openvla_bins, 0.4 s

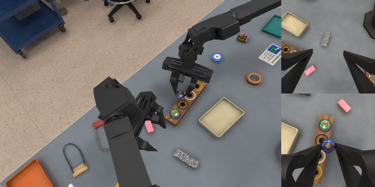R 135 -6 715, -9 75 66, -91 -33 25, 28. L 44 116 566, 57 60 56, -39 80 -46, 66. Camera 1541, -14 -53 -84

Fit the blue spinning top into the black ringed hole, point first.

137 142 129 112 149 157 69 128 128 128 128 128 128 255
